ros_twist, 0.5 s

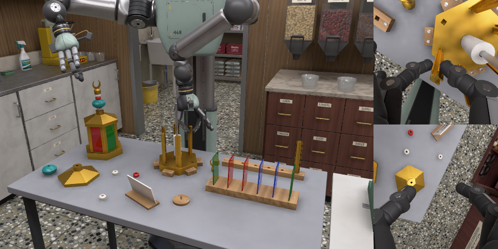R 521 -359 1243, 26 35 -90, 91 22 35, 53, tips 0 -36 145, 23 103 129, 0 35 147, -23 103 129. L 369 17 988, 15 13 -98, 22 -97 -9, 8, tips 0 14 144, 23 -81 145, 0 -11 146, -23 -77 145. Base. Camera 1613 140 1489, -93 -10 -36, -10 99 -2

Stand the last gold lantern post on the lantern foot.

right_twist: {linear: {x: 0.000, y: 0.000, z: 0.000}, angular: {x: 0.00, y: 0.00, z: 0.00}}
right_gripper: {position: 0.053}
right_thumb: {thumb_x: 0.000, thumb_y: 0.000, thumb_z: 0.000}
right_index: {index_x: 0.000, index_y: 0.000, index_z: 0.000}
right_middle: {middle_x: 0.000, middle_y: 0.000, middle_z: 0.000}
right_ring: {ring_x: 0.000, ring_y: 0.000, ring_z: 0.000}
left_twist: {linear: {x: 0.008, y: 0.030, z: 0.087}, angular: {x: 0.01, y: -0.02, z: 0.07}}
left_gripper: {position: 0.032}
left_thumb: {thumb_x: 0.000, thumb_y: 0.021, thumb_z: 0.002}
left_index: {index_x: 0.000, index_y: -0.035, index_z: -0.023}
left_middle: {middle_x: 0.000, middle_y: -0.025, middle_z: 0.001}
left_ring: {ring_x: 0.000, ring_y: -0.044, ring_z: -0.028}
cmd_vel: {linear: {x: 0.000, y: 0.000}, angular: {z: 0.000}}
